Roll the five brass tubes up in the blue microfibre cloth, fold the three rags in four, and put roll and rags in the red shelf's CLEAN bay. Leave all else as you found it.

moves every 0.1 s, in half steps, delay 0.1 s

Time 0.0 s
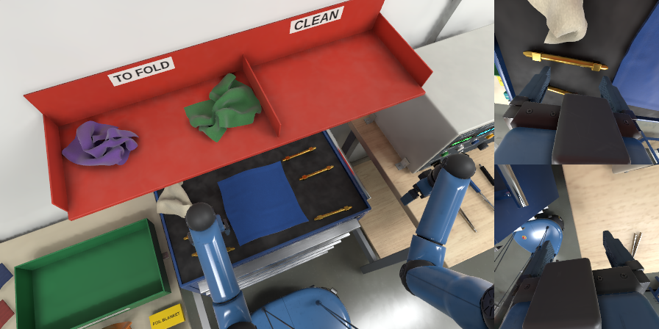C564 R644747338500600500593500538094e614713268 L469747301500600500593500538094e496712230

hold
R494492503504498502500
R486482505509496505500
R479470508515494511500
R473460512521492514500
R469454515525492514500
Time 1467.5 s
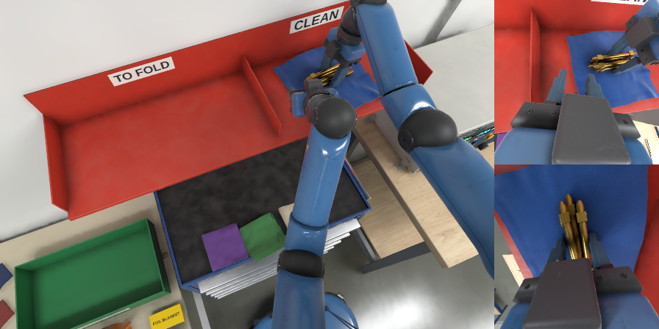C564 R556664396484598493452498588045e588626326 L533649372488561578599500515038e528667269

hold
hold
R500500500500500500512
hold
hold
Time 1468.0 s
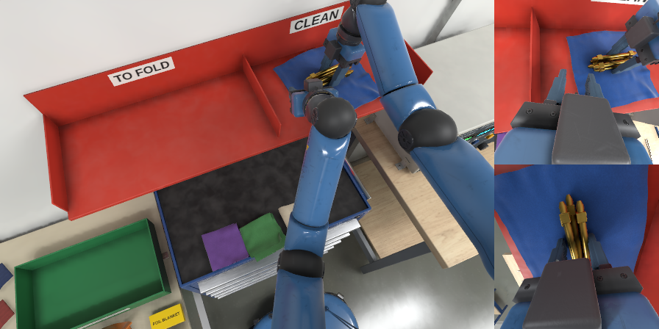C564 R556665396484598493452498588042e588626326 L533649372488561578599500515038e528667269

hold
hold
hold
R500490500
R502478500
R504470502
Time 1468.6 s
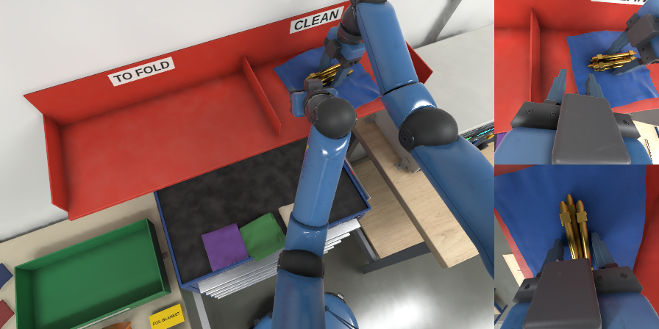C564 R556663396484598493452498588054e588625326 L533649372488561578599500515038e528667269

R504464502
R504458504
R504460504
R502476502
R500492500
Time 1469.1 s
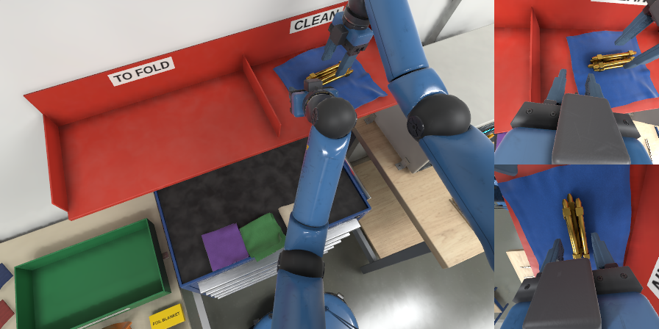C564 R557653397484598493452498588054e588617327 L533649372488561578599500515038e528667269

hold
hold
R500506500500500502495
R498512498498500504500
R496518498497500506500
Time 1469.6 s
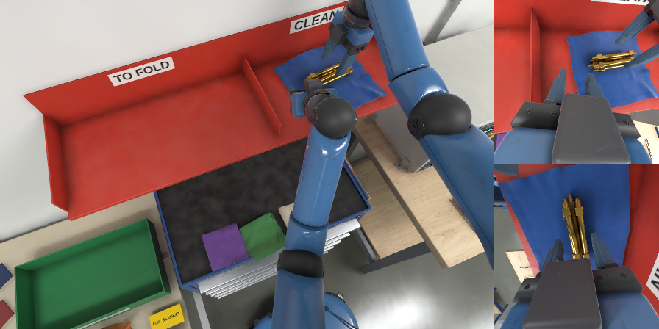C564 R557654397483598493452498588054e588616327 L533649372488561578599500515038e528667269

R496522498495500507505
R496522498
R498520498498500502500
R498518498
R498516498
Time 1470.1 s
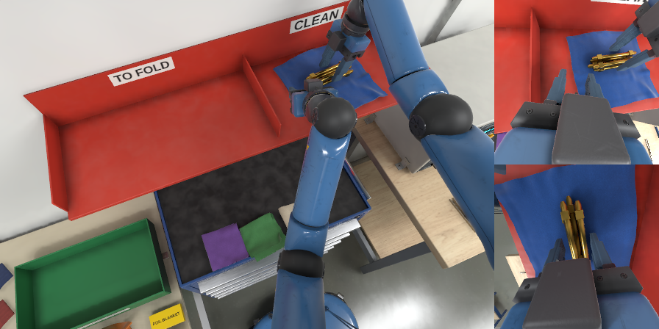C564 R556660397479597490453499588049e589617327 L533649372488561578599501515038e528667269

R498514498
R500514498
R500510500
R500508500
hold
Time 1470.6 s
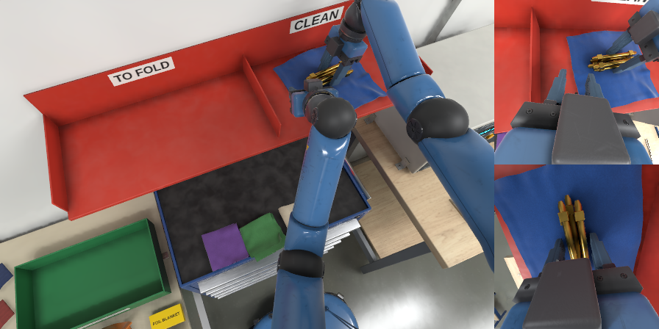C564 R556664397479597490452499588049e589620327 L533649372488561578599500515038e528667269

hold
hold
R500500496
R501500494
hold
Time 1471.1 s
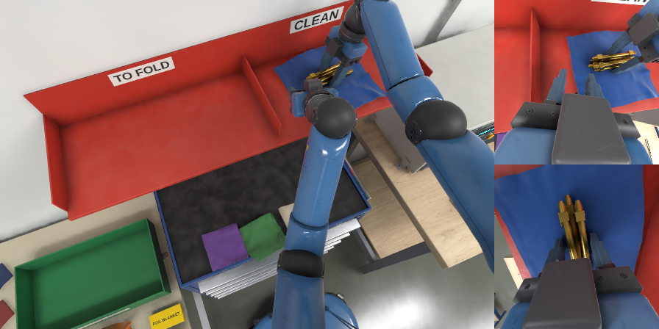C564 R556664397479597490452499588049e589621327 L533649372488561578599500515038e528667269

R504498496
R503498494
R503500494
hold
R502500496
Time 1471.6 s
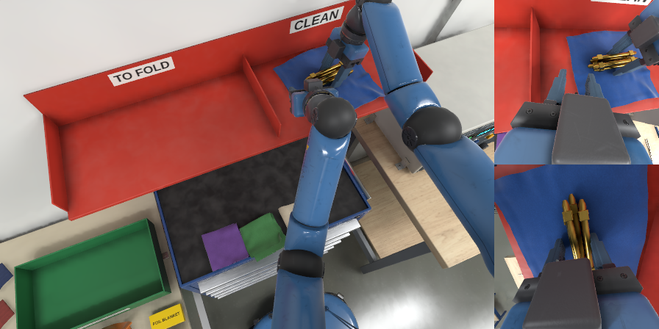C564 R556664395479597490452499588049e590625326 L533649372488561578599500515038e528667269

R503498494
R503500494
R503498494
R501498494
R502500496
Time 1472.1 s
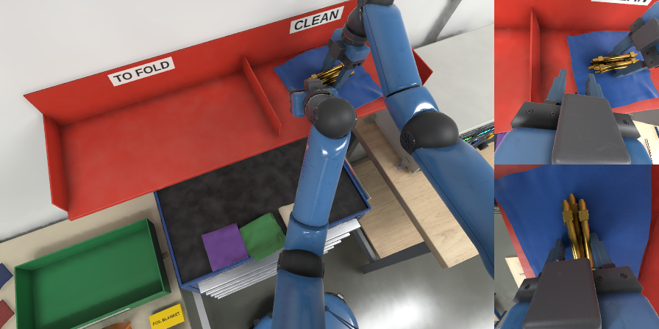C564 R557664394479597490453499588049e590628326 L533649372488561578599500515038e528667269

R502500496
hold
hold
hold
R500496500500498502500
R500496502
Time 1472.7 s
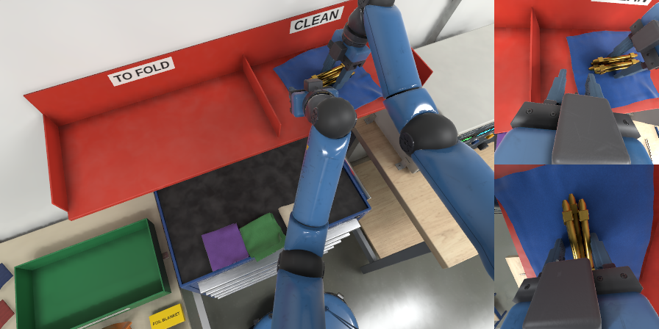C564 R557664394479597490452499588049e590630326 L533649372488561578599500515038e528667269

R498494504
R498490504
R500484504
R502480504
R506478503
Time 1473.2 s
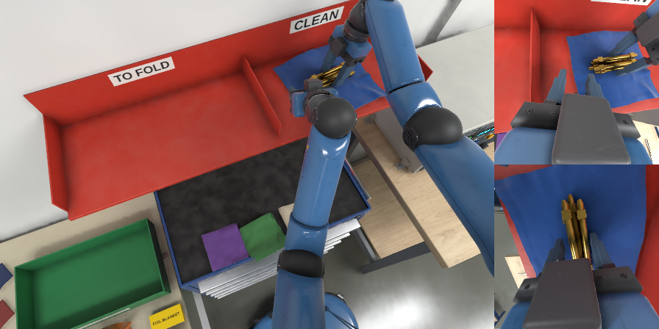C564 R557661395478597489452499588049e590626326 L533649372488561578599500515038e528667269

R506476503498502502500
R509472505499510506500
R511472507499518510500
R509476507499518510500
R507482505499514508500
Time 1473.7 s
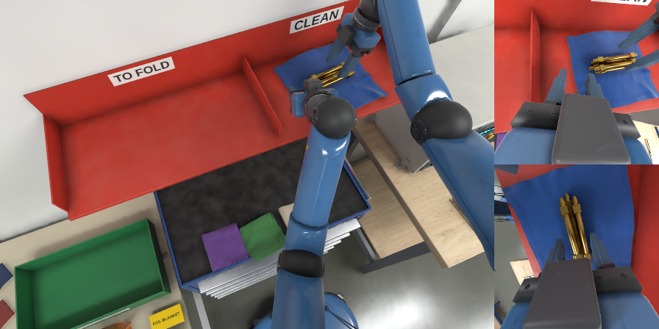C564 R559655397472596491460497592049e593622328 L533649372488561578599500515038e528667269

R504490502
R500496500500502502500
hold
hold
hold
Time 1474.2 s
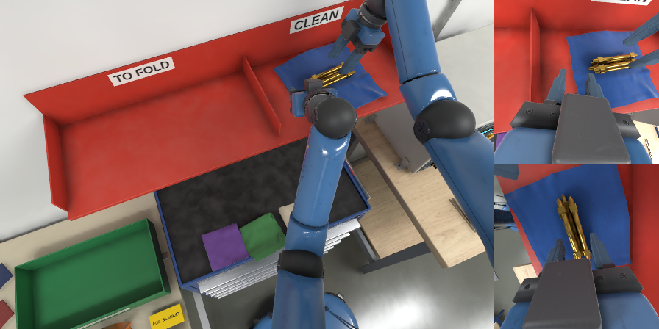C564 R560653397469595492465496593049e594622328 L533649372488561578599500515038e528667269

B504500500
B510500500
B516500500
B518500500
B517500500
